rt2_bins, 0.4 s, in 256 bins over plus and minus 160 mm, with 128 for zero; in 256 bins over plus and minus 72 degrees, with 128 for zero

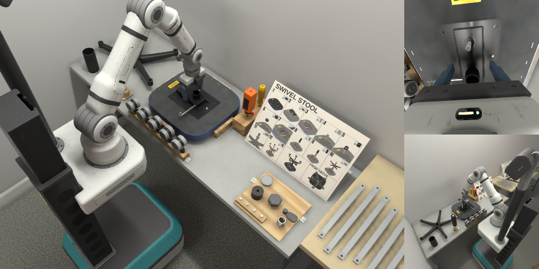R 550 56 779, 0 1 -100, 100 1 0, 84. Base. Camera -239 -814 1965, 43 44 -79, 72 -70 0

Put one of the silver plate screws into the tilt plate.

0 108 82 162 128 128 128 153 128 128 128
